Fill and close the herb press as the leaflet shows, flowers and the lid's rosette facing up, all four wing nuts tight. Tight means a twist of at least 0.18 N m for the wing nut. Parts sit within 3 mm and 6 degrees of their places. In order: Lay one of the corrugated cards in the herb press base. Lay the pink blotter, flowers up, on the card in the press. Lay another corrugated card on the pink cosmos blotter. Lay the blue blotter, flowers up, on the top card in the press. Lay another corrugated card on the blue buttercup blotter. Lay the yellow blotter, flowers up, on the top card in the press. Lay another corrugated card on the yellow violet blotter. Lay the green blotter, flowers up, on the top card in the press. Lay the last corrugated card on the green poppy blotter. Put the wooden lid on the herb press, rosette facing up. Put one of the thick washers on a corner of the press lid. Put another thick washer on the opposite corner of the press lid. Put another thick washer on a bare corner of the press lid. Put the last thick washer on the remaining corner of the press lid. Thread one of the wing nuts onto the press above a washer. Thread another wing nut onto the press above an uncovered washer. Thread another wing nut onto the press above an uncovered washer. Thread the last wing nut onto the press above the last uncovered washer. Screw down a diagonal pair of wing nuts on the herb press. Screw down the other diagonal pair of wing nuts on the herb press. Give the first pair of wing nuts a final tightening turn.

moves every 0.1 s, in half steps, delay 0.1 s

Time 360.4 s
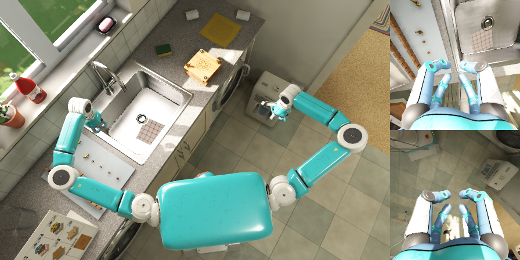C569 R593801387500600500579500562026t500480623i520500623m500520623r480500623e637728332 L374793367500600500499500600025t500519623i519500623m500481623r481500623e371743296

L429584455
L429584455
L429586455
L430586453
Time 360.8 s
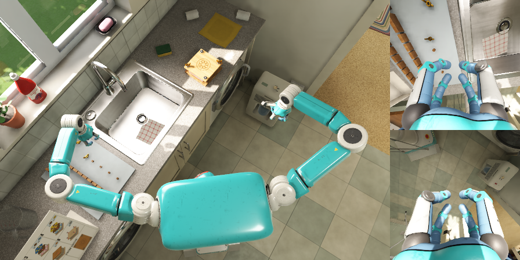C569 R593801387500600500579500562026t500480623i520500623m500520623r480500623e637728332 L359813358500600500499500600025t500519623i519500623m500481623r481500623e367748287

L432584454
L432580457502502501500
L437574460
L454556469
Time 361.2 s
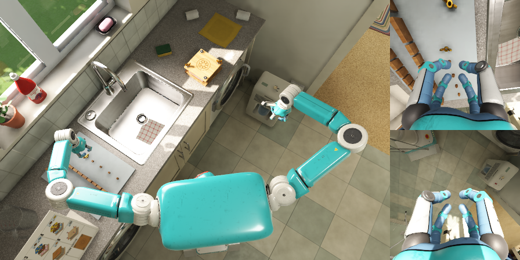C569 R593801387500600500579500562026t500480623i520500623m500520623r480500623e637728332 L344831348500600500499500600025t500519623i519500623m500481623r481500623e365752283

L468538479500500500500
L485518487
hold
hold
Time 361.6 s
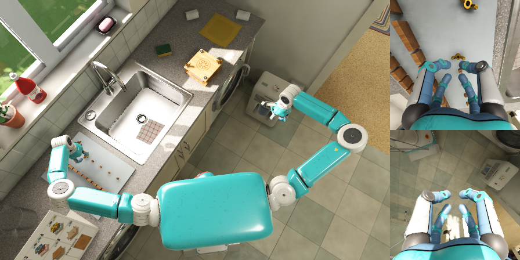C569 R593801387500600500579500562026t500480623i520500623m500520623r480500623e637728332 L338839344500600500499500600025t500519623i519500623m500481623r481500623e365756283

hold
L500498500
hold
hold
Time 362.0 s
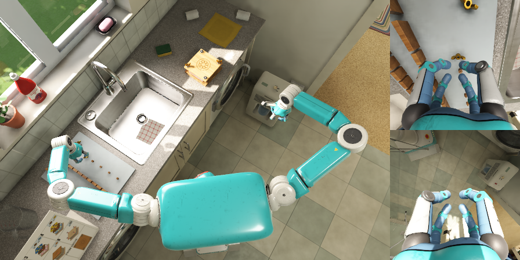C569 R593801387500600500579500562026t500480623i520500623m500520623r480500623e637728332 L338839344500600500499500600025t500519623i519500623m500481623r481500623e365756283

hold
L502512504500502500500
L503530509
L502544511500504500500
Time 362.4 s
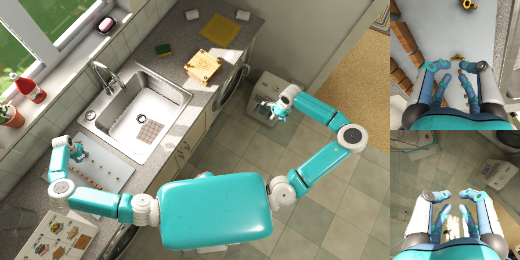C569 R593801387500600500579500562026t500480623i520500623m500520623r480500623e637728332 L338841345500600500500500600025t500519623i519500623m500481623r481500623e365757283

L501550510
L501546503500502500500
L500532500
L501516498
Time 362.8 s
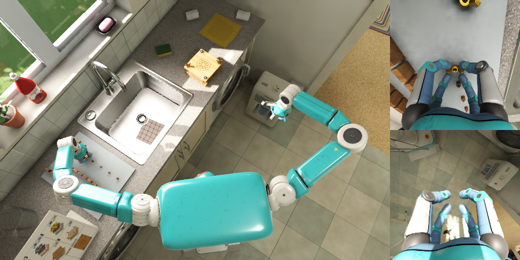C569 R593801387500600500579500562026t500480623i520500623m500520623r480500623e637728332 L338851346500600500502500600025t500519623i519500623m500481623r481500623e365763288

hold
hold
hold
Lt500495500i495500500m500504500r504500500
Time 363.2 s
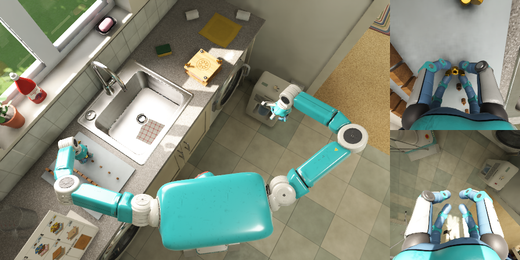C569 R594801387500600500579500562026t500480623i520500623m500520623r480500623e637728332 L338853346500600500502500600025t500519623i519500623m500481623r481500623e365764288

hold
Lt500495500m500505500r505500500
Lt500495500i495500500m500505500r505500500
Lt500495500i495500500m500505500r506500500
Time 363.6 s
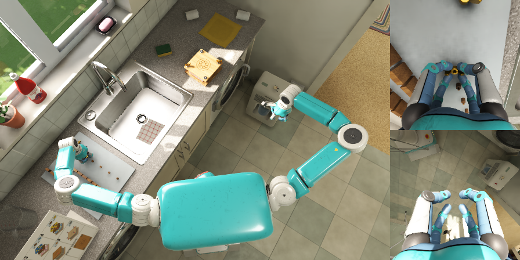C569 R594801387500600500579500562026t500480623i520500623m500520623r480500623e637728332 L339852346500600500502500600016t500514623i515500623m500485623r483500623e365764288

Lt500495500i495500500m500505500
Lt500500499m500501500r507500500
Lt500500499i500500499r508500499
hold
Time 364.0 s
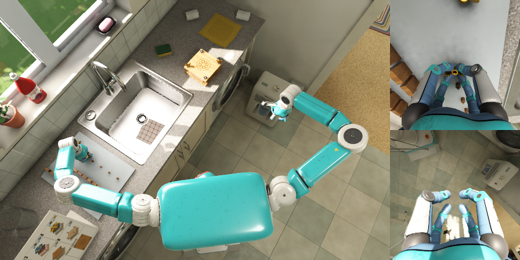C569 R594801387500600500579500562026t500480623i520500623m500520623r480500623e637728332 L339852346500600500502500600013t500512623i512500624m500486624r485500625e365764288

Lr510500498
hold
Lr508500498
Lt500494497i492500496m500511495r514500492
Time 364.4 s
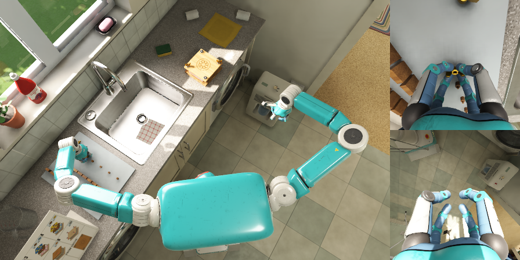C569 R594801387500600500579500562026t500480623i520500623m500520623r480500623e637728332 L339852346501600500502500600013t500512623i513500623m500486624r486500626e365764288

Lt500489494i483500491m500519490r522500487
Lt500485491i477500486m500524485r526500482
hold
Li480500487
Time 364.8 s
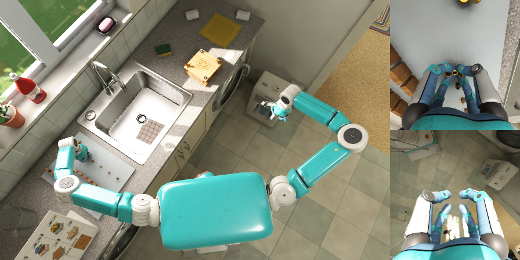C569 R594801387500600500579500562026t500480623i520500623m500520623r480500623e637728332 L339852347500600500502500600009t500510622i510500622m500488623r489500624e365764288

Lt500488493i481500488
Li482500488
hold
hold
